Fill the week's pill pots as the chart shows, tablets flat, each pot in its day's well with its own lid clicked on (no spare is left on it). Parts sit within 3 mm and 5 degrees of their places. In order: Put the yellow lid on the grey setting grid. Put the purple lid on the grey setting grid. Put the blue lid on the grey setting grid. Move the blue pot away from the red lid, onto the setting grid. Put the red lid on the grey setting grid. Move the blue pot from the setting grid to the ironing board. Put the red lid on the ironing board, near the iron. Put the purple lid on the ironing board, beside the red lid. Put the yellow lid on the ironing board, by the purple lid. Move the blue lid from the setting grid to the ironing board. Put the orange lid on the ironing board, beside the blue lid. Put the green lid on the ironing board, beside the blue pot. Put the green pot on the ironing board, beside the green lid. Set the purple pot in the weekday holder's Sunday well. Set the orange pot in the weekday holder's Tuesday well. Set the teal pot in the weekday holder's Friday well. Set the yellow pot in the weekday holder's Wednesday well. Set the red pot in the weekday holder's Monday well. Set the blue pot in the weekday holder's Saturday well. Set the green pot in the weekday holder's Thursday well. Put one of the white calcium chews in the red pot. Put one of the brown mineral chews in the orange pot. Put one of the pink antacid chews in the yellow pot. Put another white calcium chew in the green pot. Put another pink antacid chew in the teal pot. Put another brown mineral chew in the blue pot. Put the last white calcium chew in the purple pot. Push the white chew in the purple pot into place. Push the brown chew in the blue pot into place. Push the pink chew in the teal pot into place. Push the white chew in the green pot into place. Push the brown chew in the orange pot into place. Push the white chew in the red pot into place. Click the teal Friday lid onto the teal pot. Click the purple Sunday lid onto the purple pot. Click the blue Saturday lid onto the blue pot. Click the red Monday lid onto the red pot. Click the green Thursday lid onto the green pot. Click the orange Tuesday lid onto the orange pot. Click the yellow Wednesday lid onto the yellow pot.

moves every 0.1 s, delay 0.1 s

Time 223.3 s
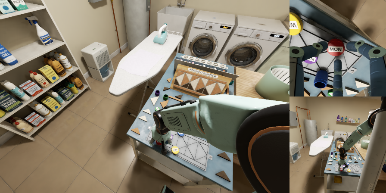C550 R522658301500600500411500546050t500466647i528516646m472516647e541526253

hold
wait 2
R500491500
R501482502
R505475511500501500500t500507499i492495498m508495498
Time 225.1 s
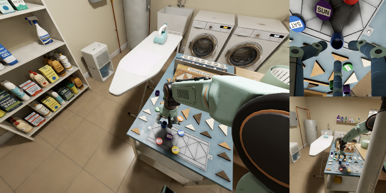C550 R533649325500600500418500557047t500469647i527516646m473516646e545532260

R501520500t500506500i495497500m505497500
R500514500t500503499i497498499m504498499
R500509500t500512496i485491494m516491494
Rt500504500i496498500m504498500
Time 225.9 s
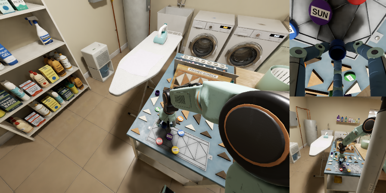C550 R533657325500600500418500557030t500476646i520511645m480511645e545535263

Rt500527485i468482477m532481477
R500498500t500526486
R500486500i468482478
R502470498
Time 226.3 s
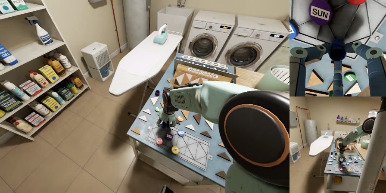C550 R533656325500600500418500557028t500477645i519511645m481511645e545534261

R507454493500501500500
R513445487499502500500
R520445480499503500500
R527448473499504500500
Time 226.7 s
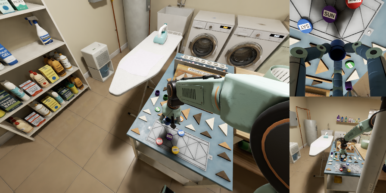C550 R537635321500600500419500558028t500477645i519511645m481511645e549523247

R532454467499505500500
R536460464499505499500
R540465460499505499500
R540470459499506500500
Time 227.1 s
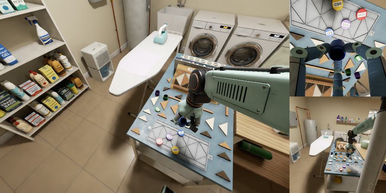C550 R552616306500600501423500564028t500477645i519511645m482511645e553513226

R542473457499507500500
R542477457499506500500
R543481457499506499500
R545484455499506499500
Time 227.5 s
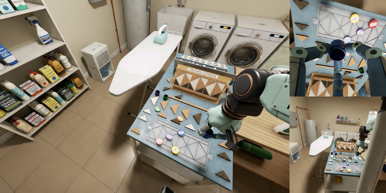C550 R570605287499600501429499571028t500477645i519510645m482511645e552508207

R546488454499507499500
R543493457499506499500
R534499466499505499500
R523504477499504499500
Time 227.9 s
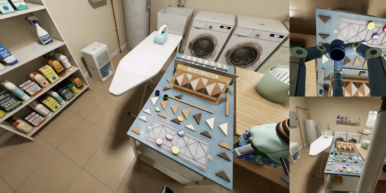C550 R589600268499600501436499577028t500477645i519510645m482511645e545507199

R511504489
R504502496
hold
hold
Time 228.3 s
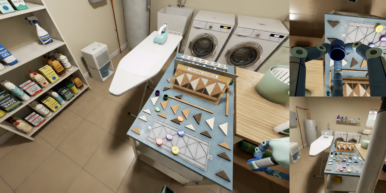C550 R593601263500600500438500579028t500477645i519510645m482511645e545507199

hold
B498502495
Ri468483478 B495506485
B491510474
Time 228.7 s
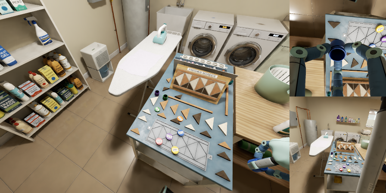C550 R593602263500600500438500579028t500477645i519510645m482511645e544507199

B487514464
B484517455
B482520446
B479524439
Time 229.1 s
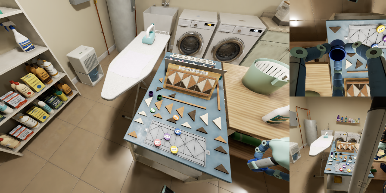C550 R593601263500600500438500579028t500477645i519511645m482511645e545507199

B477527432
B476528428
B475529425
B474530423
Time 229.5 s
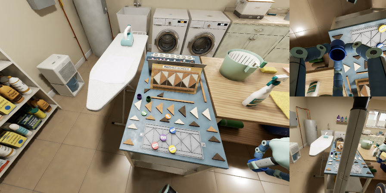C550 R593601263500600500438500579028t500477645i519511645m482511645e545507199

B474531421
B475531423
B475529426
B476528428
